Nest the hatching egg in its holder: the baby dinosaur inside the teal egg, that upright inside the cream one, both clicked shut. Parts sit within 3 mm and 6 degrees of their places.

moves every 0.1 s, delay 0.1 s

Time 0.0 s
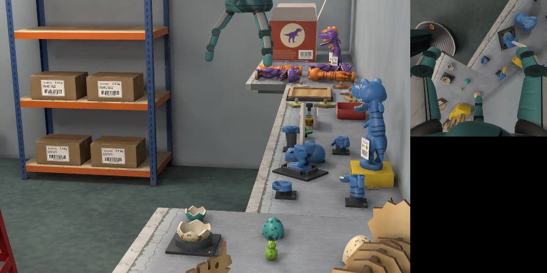C515 R522541577500600500599500489148t500416653i573542653m427542653e489464538

hold
B505500498
B518500494
B534500489
B545499486
B549499484
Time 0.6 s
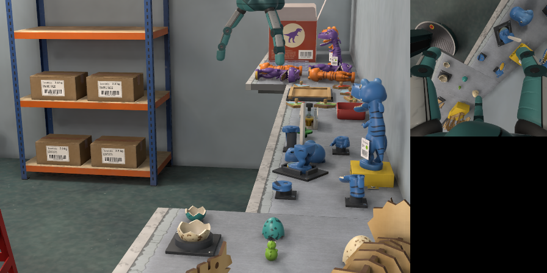C515 R531540574501600500599499487148t500416653i573542653m427542653e496464536

B543499487
B529500492
B512500497
hold
hold
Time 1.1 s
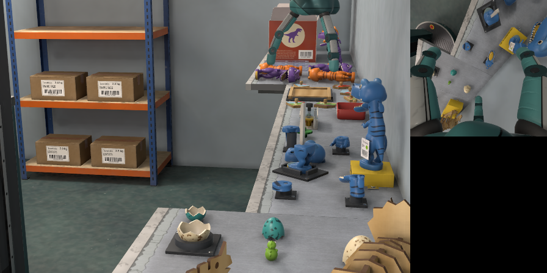C515 R553541567499600500599501483148t500416653i573542653m427542653e516465530

hold
hold
hold
hold
hold
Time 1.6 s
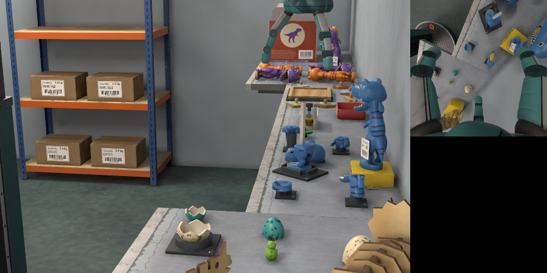C515 R552541567499600500599501483148t500416653i573542653m427542653e516464530

hold
R500508495500496498500t500503500i497498500m503498500
R506521489500491497500t500509500i493496500m507496500
R509532482500486496500t500512500i490494500m510494500
R509537479500483496500t500510500i490495500m510495500
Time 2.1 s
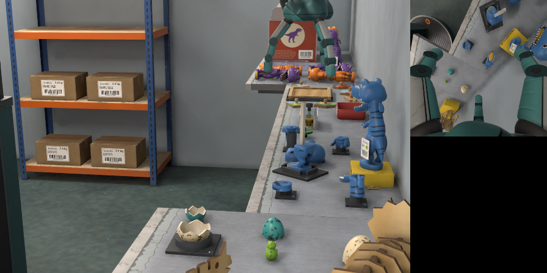C515 R553546564503600500600497492140t500422653i568539653m432539653e516468529

R507538477500482496500t500508500i491495500m509495500
R504537477500481496500t500505500i491495500m509495500
R503535477500481496500t500505500i491495500m509495500
R503536476500481497500t500506500i491495500m509495500e496526490
R503535474500481498500t500507500i491495500m509495500
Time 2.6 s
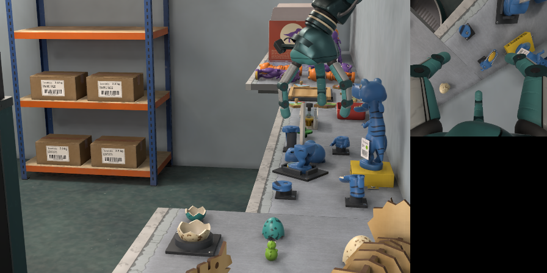C515 R556568551509600503595490529108t500434653i552530653m448530653e515485524

R501534473500481499500t500508500i490494500m510494500
R498532473499481499500t500508500i490494500m510494500e490533486
R495530472499481500500t500508500i490494500m510494500e485542484
R493528470500481500500t500508500i490494500m510494500e484543482
R493527469500481500500t500508500i489494500m511494500e483537482
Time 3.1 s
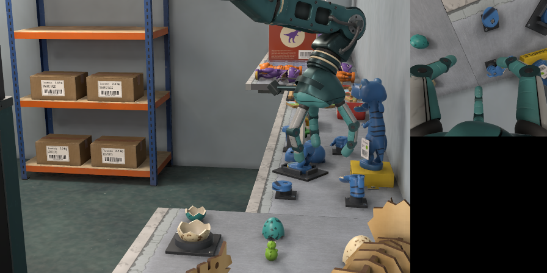C515 R555585536508599506579490560078t500447653i538522653m462522653e509503516

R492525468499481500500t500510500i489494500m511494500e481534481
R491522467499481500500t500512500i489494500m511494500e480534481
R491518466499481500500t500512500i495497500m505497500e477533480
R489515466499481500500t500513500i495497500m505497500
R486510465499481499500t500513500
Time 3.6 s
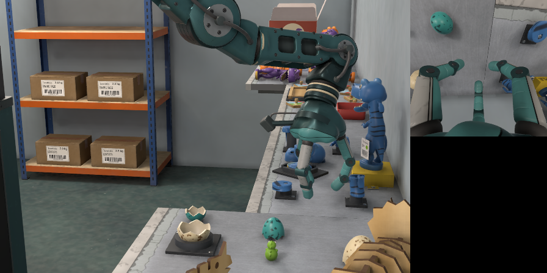C515 R551596518505600507554491584048t500464653i526515653m474515653e498520505

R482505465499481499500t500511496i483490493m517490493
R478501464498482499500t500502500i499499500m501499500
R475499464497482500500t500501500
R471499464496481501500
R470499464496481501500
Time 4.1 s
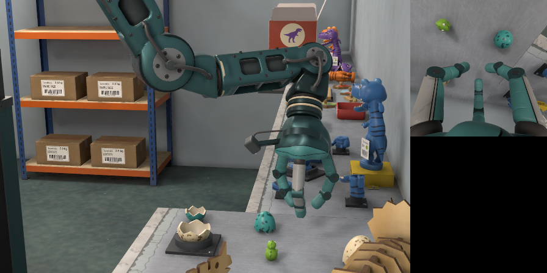C515 R540597501503600506526494596036t500472652i522513652m478513652e482533496

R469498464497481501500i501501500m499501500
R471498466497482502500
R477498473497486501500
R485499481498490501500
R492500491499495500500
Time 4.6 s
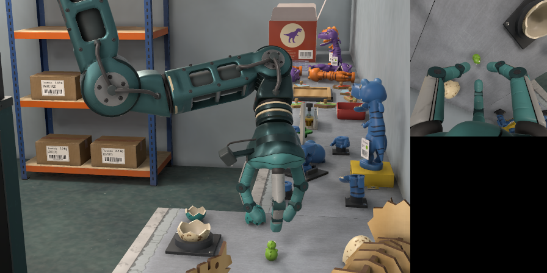C515 R526596483500600501495499600038t500473652i524514653m476514653e460541487

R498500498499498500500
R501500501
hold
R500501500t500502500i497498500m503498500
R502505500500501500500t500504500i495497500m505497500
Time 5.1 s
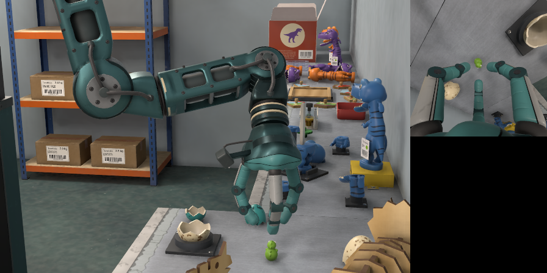C515 R525596482500600500493500600038t500473652i524514653m476514653e459541486

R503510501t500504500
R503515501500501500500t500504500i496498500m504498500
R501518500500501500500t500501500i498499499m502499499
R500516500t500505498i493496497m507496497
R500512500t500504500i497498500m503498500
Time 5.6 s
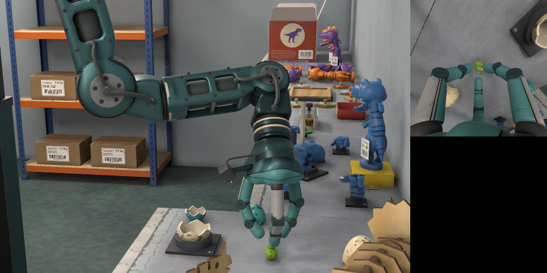C515 R526603482500600500495500600025t500478652i517510652m483510652e461541487

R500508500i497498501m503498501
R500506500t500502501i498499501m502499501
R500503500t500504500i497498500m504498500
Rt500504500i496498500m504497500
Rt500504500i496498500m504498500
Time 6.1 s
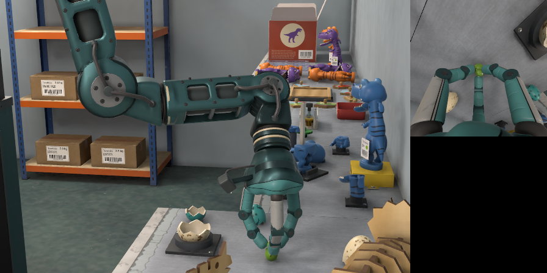C515 R526606482500600500495500600015t500483652i513508652m487508652e461541487

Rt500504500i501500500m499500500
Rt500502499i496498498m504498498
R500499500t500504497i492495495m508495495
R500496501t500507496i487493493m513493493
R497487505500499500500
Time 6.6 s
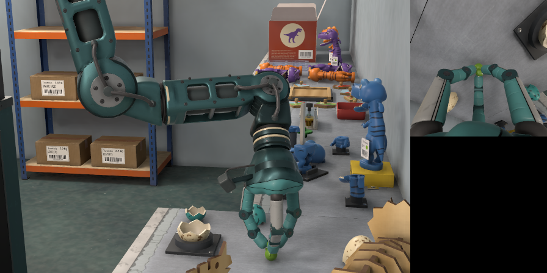C515 R526605483500600500495500600011t500486651i512507652m489507652e461541487

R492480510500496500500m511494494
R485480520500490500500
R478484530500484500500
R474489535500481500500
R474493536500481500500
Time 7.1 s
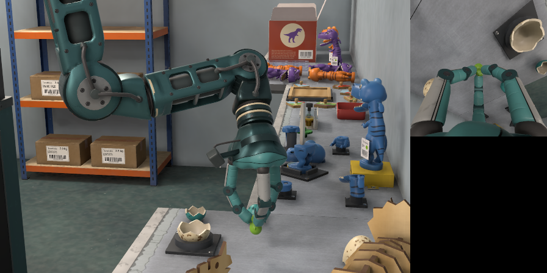C515 R519597492500600500478500597010t500487651i512507652m489506652e454542487

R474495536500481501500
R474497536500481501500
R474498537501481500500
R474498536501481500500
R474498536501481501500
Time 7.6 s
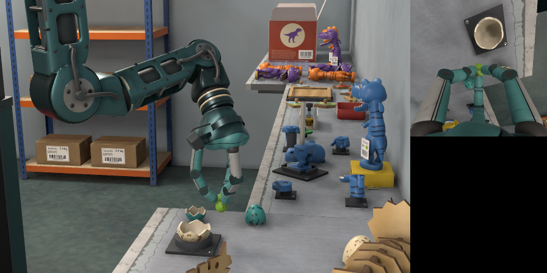C515 R505595511501600499445501584010t500487651i512507652m489506652e445542484

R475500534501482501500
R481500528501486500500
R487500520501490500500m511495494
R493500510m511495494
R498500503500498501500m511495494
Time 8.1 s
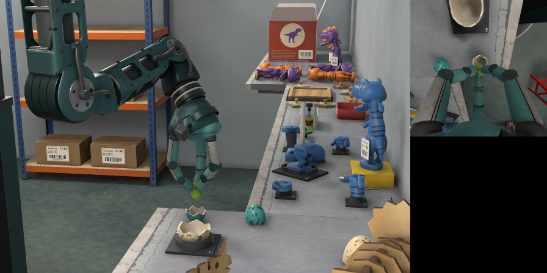C515 R494594526501600500426501567010t500487651i512507652m489506652e444542483

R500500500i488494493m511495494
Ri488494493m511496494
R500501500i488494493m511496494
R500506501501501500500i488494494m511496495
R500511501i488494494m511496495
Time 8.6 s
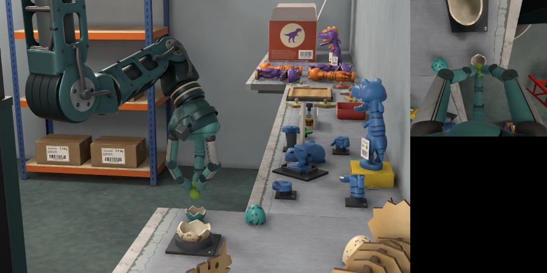C515 R494595526500600500426500567010t500487651i512507652m489506652e444542483

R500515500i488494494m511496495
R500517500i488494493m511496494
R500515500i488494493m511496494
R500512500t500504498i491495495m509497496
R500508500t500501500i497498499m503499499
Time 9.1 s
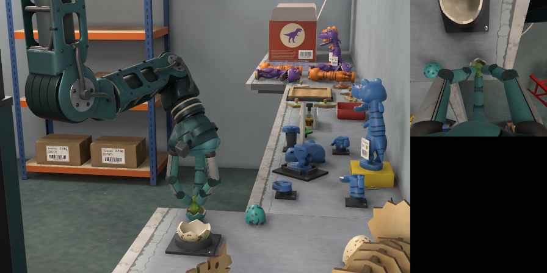C515 R494603526500600500426500567010t500487651i512507652m489506652e444542483

R500505500t500499500i501500500m499500500
R500503500t500499500i501501500m499501500
R500502500t500498500i501501500m498501500
Rt500497500i502501500m498501500
Rt500497500i503502500m497502500
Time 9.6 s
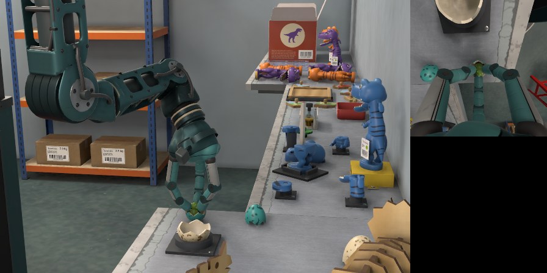C515 R494605526500600500426500567015t500484652i514508653m487508653e444542483

Rm496502500
Rt500498500
R501498500t500497501i502501500m497502500
R503490500500498500500t500492501i506504500m493504500
R508481499500496500500t500487501i511506500m489506500
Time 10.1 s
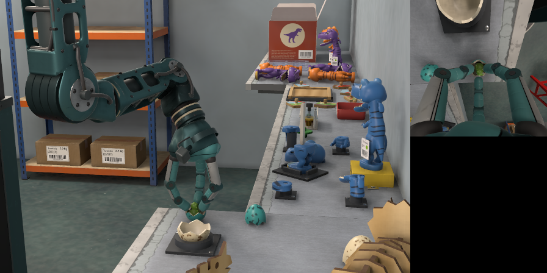C515 R494604526500600500426500567023t500480652i517510653m483510652e444542483

R520483497500490500500t500485500i513508500m487508500
R531490497500484500500
R537496497500482500500
R538498496500481499500t500498500
R537498496500481499500
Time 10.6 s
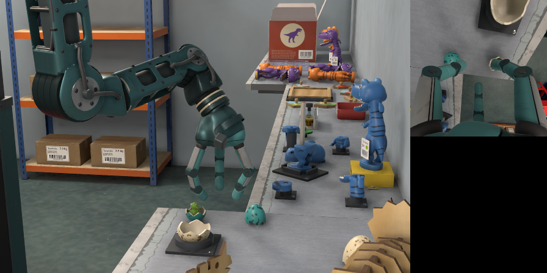C515 R508598525499600501412499548055t500464652i531518653m469518652e446542485

R535498496500482499500
R528499497500486499500
R519500498500490499500
R510500499
hold
